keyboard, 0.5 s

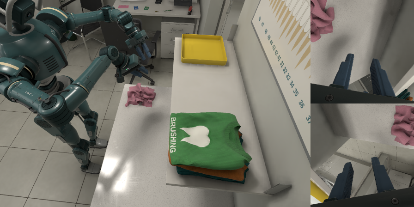R -62 623 682, 60 75 28, -79 60 9, 32. L -49 623 813, 49 75 -43, 77 -61 -18, 30. Base. Camera 1813, 0 78 62, 100 0 0

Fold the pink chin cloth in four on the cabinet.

R> d2 f84 w5 i2 j15 L> d2 f83 w5 i3 e4 j14 z3
